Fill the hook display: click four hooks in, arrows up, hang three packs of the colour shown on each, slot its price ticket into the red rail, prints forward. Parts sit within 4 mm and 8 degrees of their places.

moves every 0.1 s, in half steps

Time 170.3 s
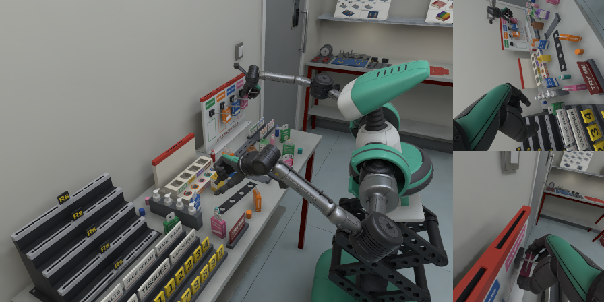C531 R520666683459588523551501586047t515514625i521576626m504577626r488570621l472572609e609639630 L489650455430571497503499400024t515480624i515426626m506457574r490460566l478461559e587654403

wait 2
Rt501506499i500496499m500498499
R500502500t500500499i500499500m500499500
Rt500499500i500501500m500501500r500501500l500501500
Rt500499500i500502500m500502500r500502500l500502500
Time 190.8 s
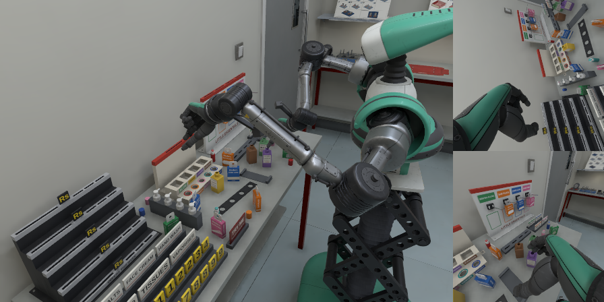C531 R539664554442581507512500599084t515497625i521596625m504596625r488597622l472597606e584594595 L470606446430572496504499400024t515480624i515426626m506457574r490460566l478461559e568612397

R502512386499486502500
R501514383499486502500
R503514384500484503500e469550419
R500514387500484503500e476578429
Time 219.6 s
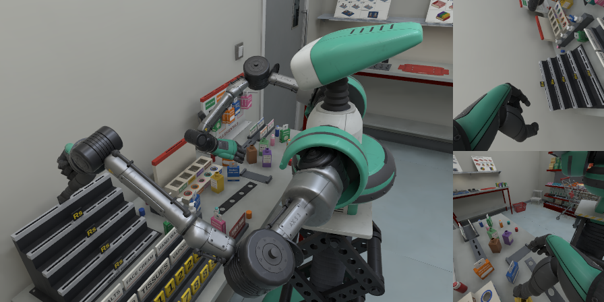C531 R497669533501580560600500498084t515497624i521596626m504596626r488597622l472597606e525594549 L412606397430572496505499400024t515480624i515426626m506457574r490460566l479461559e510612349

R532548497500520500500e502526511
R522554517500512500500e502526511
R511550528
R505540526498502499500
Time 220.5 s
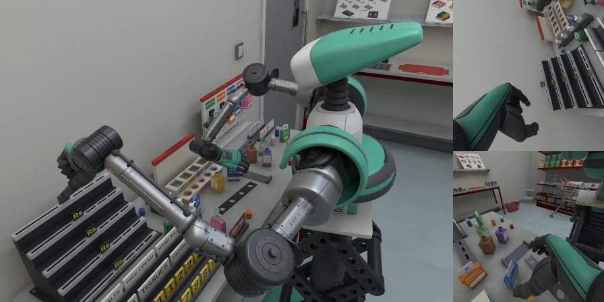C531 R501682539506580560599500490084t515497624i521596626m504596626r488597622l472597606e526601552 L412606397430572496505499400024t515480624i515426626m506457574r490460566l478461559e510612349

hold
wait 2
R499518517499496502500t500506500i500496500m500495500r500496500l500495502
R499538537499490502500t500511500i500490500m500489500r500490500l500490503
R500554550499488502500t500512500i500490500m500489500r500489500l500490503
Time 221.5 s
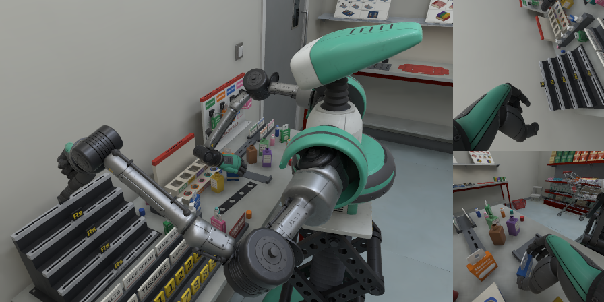C531 R500695551500580560600501499049t515515625i521579626m504579626r488577622l472579609e527607554 L412606397430572496505499400024t515480624i515426626m506457574r490460566l478461559e510612349

R502510501t500498500m500498500r500495500l500496500
Rt500503499i500498499m500497499l500495500
Rt500510499i500495499l500497500
Rt500512499i500494499
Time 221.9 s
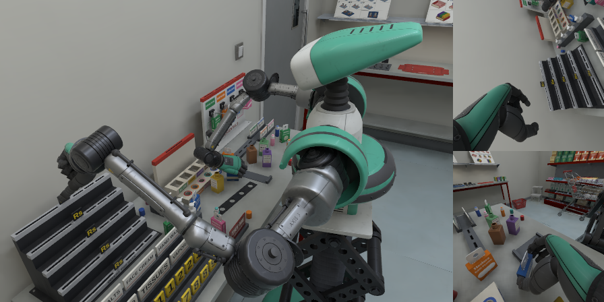C531 R500697550500580560600501498048t516514624i521578625m504577625r488573622l472574609e527608554 L412606397430572496505499400024t515480624i515426626m506457574r490460566l478461559e510612349

R500500500m500497499
Rt500512498i500493499m500495499r500498500l500498500
R502494501
R502484501
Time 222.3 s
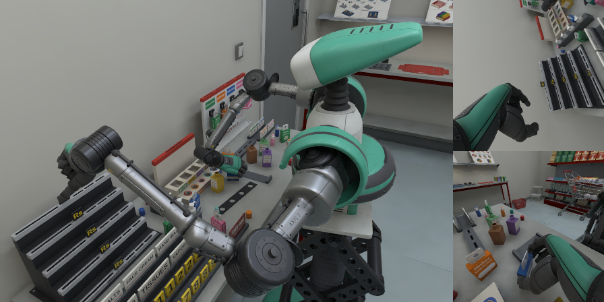C531 R500696551500580560600501498047t515515624i521577625m504577625r488571622l472573609e527607554 L412606397430572496505499400024t515480624i515426626m506457574r490460566l478461559e510612349

R500464500
R500444500
R500420500
R502406504
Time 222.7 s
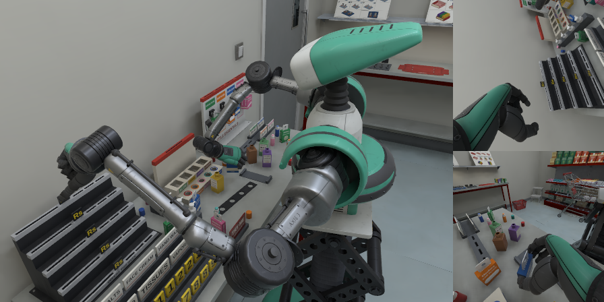C531 R500683551499580560600502499047t515515624i521577625m504577625r488571622l472573609e529601557 L412606397430572496505499400024t515480624i515426626m506457574r490460566l478461559e510612349

R507408518500494500500
R515422536498488499500
R526446562501482498500
R535468582501476498500e560464543
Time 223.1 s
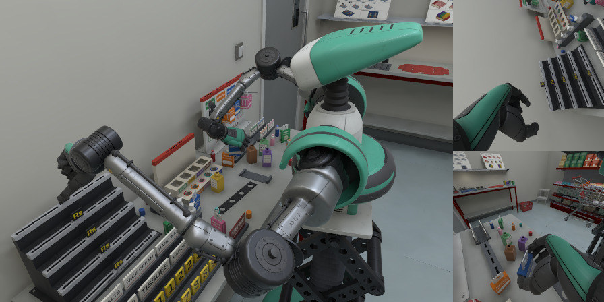C531 R503669560494580560600501509047t515515624i521577625m504577625r488571622l472573609e538590564 L412606397430572496505499400024t515480624i515426626m506457574r490460566l478461559e510612349

R542484597500470500500e575468550
R544490604500468500500
R547492606500468500500
R546494605500466500500e612516557
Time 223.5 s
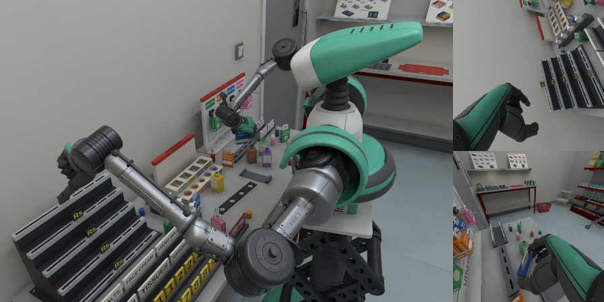C531 R511666581480580556595502532047t515515624i521577625m504577625r488571622l472573609e556585575 L412606397430572496505499400024t515480624i515426626m506457574r490460566l478461559e510612349

R544494604500466500500e632544560
R545494607500466500500e648568553
R545494607500466500500e656586536
R545494607500466500500e658594514
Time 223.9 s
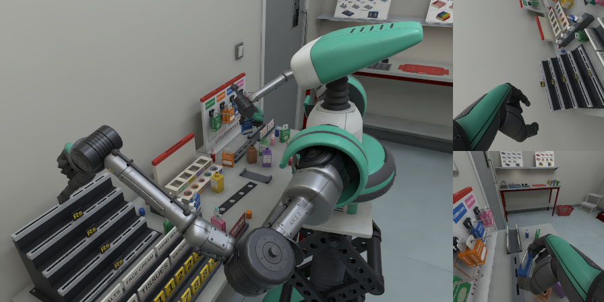C531 R520665603467581549584502554047t515515624i521577625m504577625r488571622l472573609e585597586 L412606397430572496505499400024t515480624i515426626m506457574r490460566l478461559e510611348

R545496607502466501500e648598490
R542494607502466501500e634588476
R543492608502466501500e612564465
R547492611502468501500e595534461
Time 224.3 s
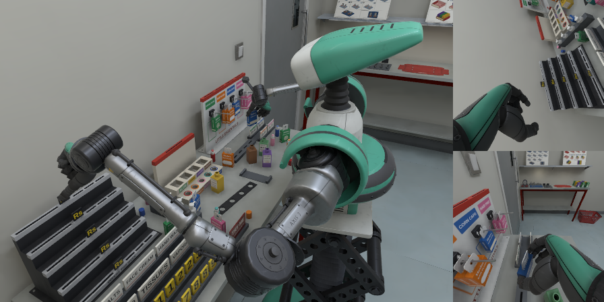C531 R526664622457581541571502571047t515515624i521577625m504577625r488571622l472573609e613615582 L412606397430572496505499400024t515480624i515426626m506457574r490460566l478461559e510611349

R542492610504470501500
R528492602504472501500
R511498584502478501500
R495500566502486501500
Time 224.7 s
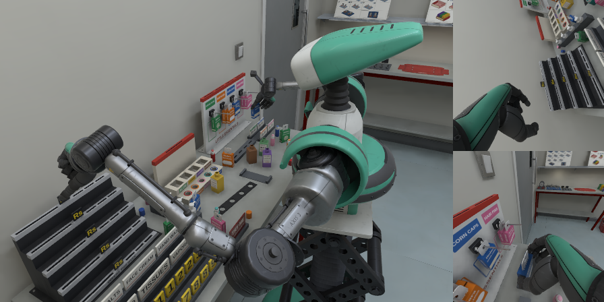C531 R532662642450580532556501583047t515515624i521577625m504577625r488571622l472573609e623617577 L412606397430572496505499400024t515480624i515426626m506457574r490460566l478461559e510612349

R484500541502492501500
R483502522
hold
R498500503
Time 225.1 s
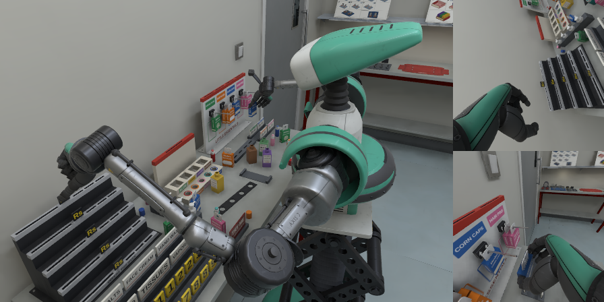C531 R529663648448580531552501585047t515515624i521577625m504577625r488571622l472573609e620616579 L412606397430572496505499400024t515480624i515426626m506457574r490460566l478461559e510612349

Rt502511499
hold
hold
hold
hold
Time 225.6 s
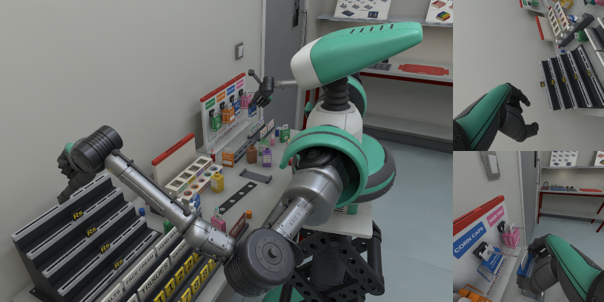C531 R529663648448580531553501585047t516515624i521577625m504577625r488571622l472573609e619616579 L412606397430572496505499400024t515480624i515426626m506457574r490460566l478461559e510612349

R499498502
R496498505500498500500
R491500508502494501500t500512499
R486500512502490501500
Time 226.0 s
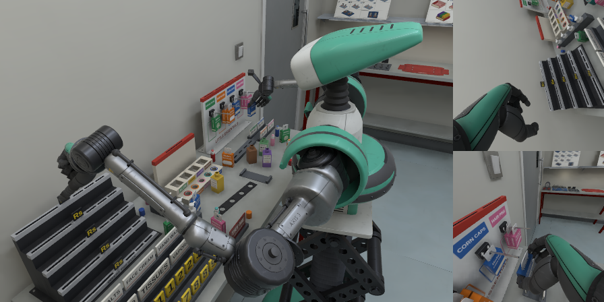C531 R528663649447579530550500586047t516515624i521577625m504577625r488571622l472573609e619615579 L412606397430572496505499400024t515480624i515426626m506457574r490460566l478461559e510612349

R481500515502492501500
R475500519502494501500
R465504523
R454506528
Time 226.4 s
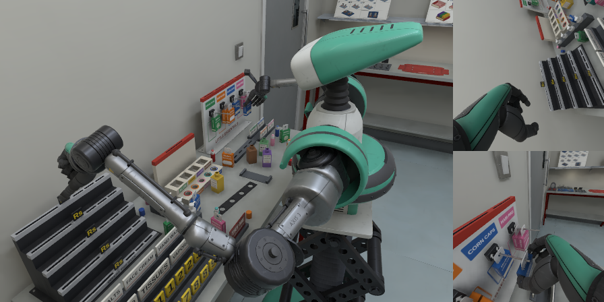C531 R521663653446579529547500588047t516515624i521577625m504577625r488571622l472573609e614613582 L412606397430572496505499400024t515480624i515426626m506457574r490460566l478461559e510612349

R451508528
R458506526
R471504518
R486502509
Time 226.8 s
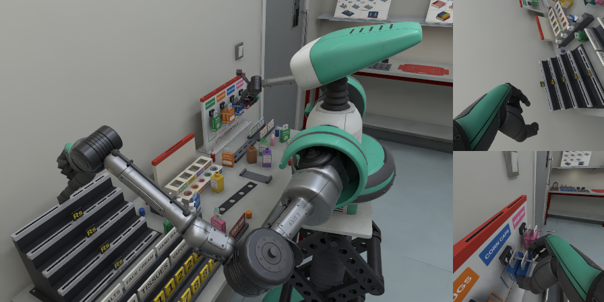C531 R514665658446579529547500588047t516515624i521577625m504577625r488571622l472573609e604610585 L412606397430572496505499400024t515480624i515426626m506457574r490460566l478461559e510612349

Rt499511498
hold
R500502500
R500504500
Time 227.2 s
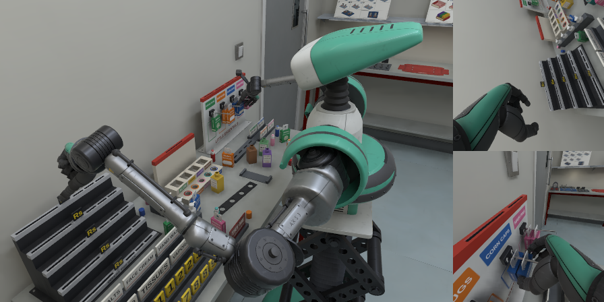C531 R513665658446579529547500588047t515515624i521577625m504577625r488571622l472573609e603610585 L412606397430572496505499400024t515480624i515426626m506457574r490460566l479461559e510612349

hold
hold
hold
R502500501t500506500i500497500m500498500
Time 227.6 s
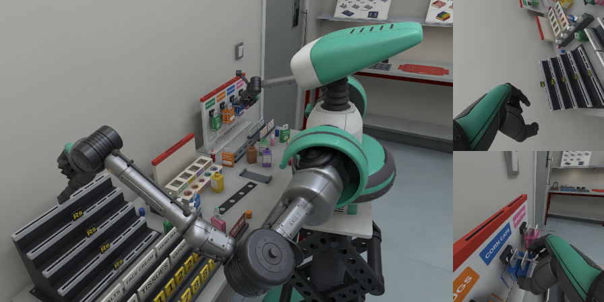C531 R513665658446579529547500588047t515515624i521577625m504577625r488571622l472573609e603610585 L412606397430572496505499400024t515480624i515426626m506457574r490460566l478461559e510612349

R500502500t501500500i500499500m500499500
R500502500t500499500i500501500m500501500r500501500l500501500
R500502500t500499500i500502500m500502500r500502500l500502500
Rt499499500i500503500m500503500r500503500l500503500
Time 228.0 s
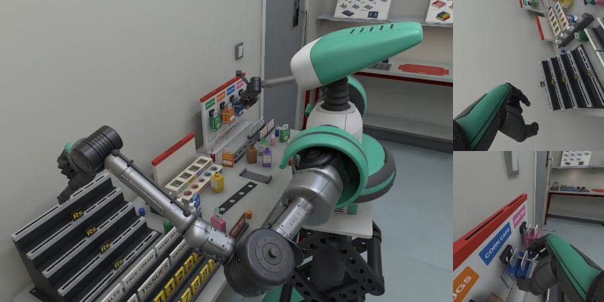C531 R513666658446579529547500588051t515513624i521579625m504579625r488572622l472574609e603610585 L412606397430572496505499400024t515480624i515426626m506457574r490460566l478461559e510612349

Rt499498500i500503500m500503500r500504500l500504500
R504492498t500493500i500508500m500508500r500512500l500513500
R512482494t500488500i500513500m500513500r500518500l500519498
R524464485t500487500i500514500m500514500r500519500l500518497
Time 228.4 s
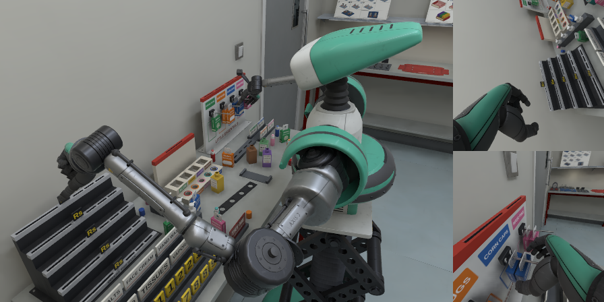C531 R514664657446579529547500588066t515506624i521587625m504587626r488584622l472588609e604610585 L412606397430572496505499400024t515480624i515426626m506457574r490460566l478461559e510612349

R537450478r500513499
R551446469500504500500
R565454461498508499500
R575476451497514498500l500502499
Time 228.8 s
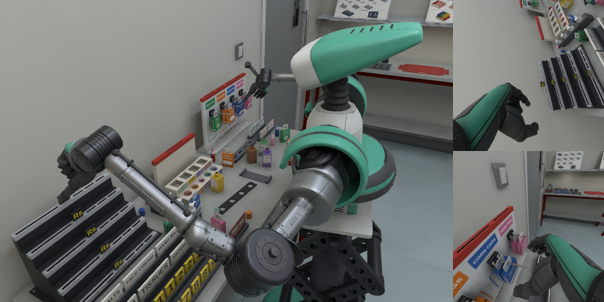C531 R527653650447579531551500586084t515497624i521596625m504596626r488597621l472595607e616613581 L412606397430572496505499400024t515480624i515426626m506457574r490460566l478461559e510612349

R581498446497520498500e561526466
R588516441496524495500e559530462
R590526438496526495500e556526460
R591532436495528494500e554518458
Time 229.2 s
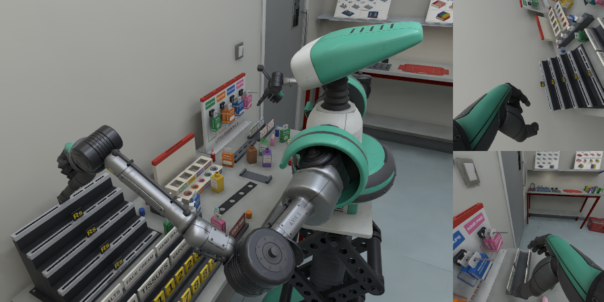C531 R545657639455581538565500576084t515497624i521596625m504596626r488597621l473595607e629619573 L412606397430572496505499400024t515480624i515426626m506457574r490460566l478461559e510611349

R591534436495530494500e550516458
R590532438494530495500e549512455
R590532438495528496500e548506451
R588534441495528496500e547484455
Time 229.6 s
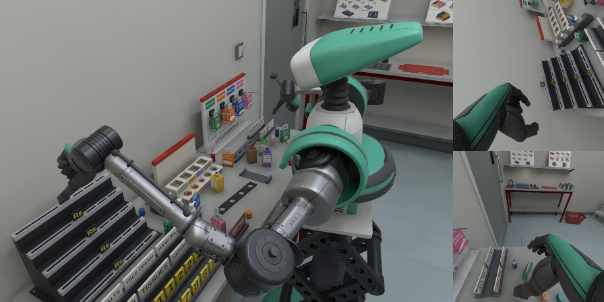C531 R564664626466584543579501561084t515497624i521596625m504596626r488597621l473595607e640621564 L412606397430572496505499400024t515480624i515426626m506457574r490460566l478461559e510612349

R582536445495528496500e537462468
R565546464495522496500e520466480
R542552484495516496500e503470500
R518560506497510498500e483476522
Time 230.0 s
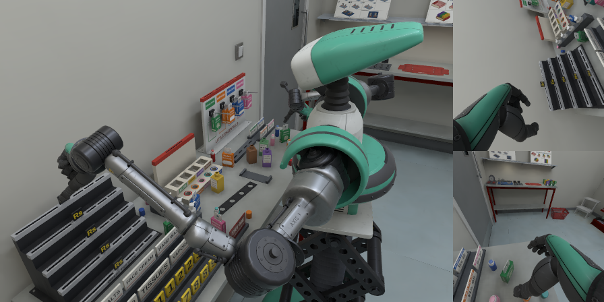C531 R576673620474585545587501549084t515497624i521596625m504596626r488597621l473595607e645615559 L412606397430572496505499400024t515480624i515426626m506457574r490460566l478461559e510612349

R498556519
R493542520
R495528514
R498512506
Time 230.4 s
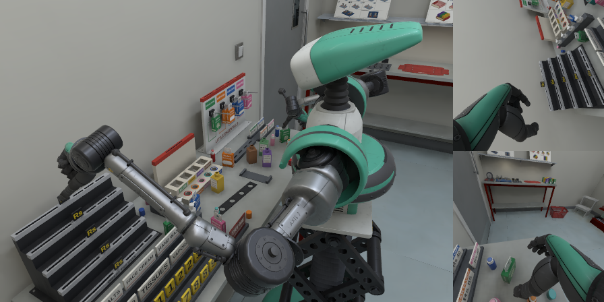C531 R575682624474586545587501549084t515497624i521596625m504596626r488597621l473595607e641613564 L412606397430572496505499400024t515480624i515426626m506457574r490460566l478461559e510612349

hold
hold
hold
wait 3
R491518518501498498500t500506500i500494500m500495500r500494500l500494502
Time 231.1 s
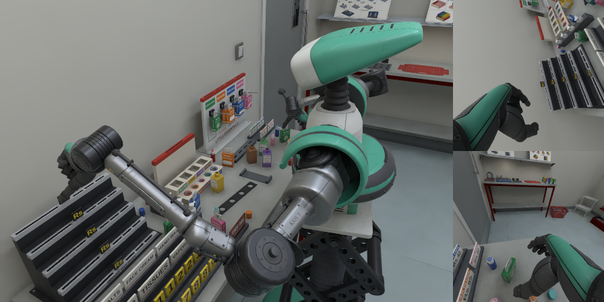C531 R575682624474586545587501549084t515497624i521596625m504596626r488597621l473595607e640613564 L412606397430572496505499400024t515480624i515426626m506457574r490460566l479461559e510611349

R481540538501496498500t500512500i500489500m500489500r500488500l500489502
R474556551498494499500t500512500i500488500m500488500r500487500l500487502e451492545
R476556552498494499500t500512500i500488500m500488500r500488500l500490500e449492544
R481544538t500511500i500488500m500488500r500488500l500497499e457494533
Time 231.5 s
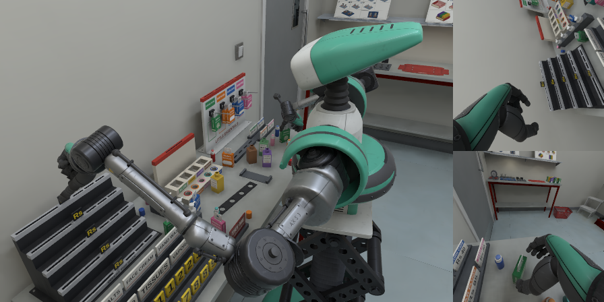C531 R571690632474586544586500551061t515509624i521585625m504585626r488585621l473582610e631612573 L412606397430572496505499400024t515480624i515426626m506457574r490460566l478461559e510612349

R490526520t501500500i500499500m500499500r500495500l500499500e469494521
R498516506t501504500i500498500m500499500r500496500l500498500e483494512
R499510502t500509499i500497499m500500499e491494506
Rt500512499i500493499m500496499r500498500l500497500e495496504
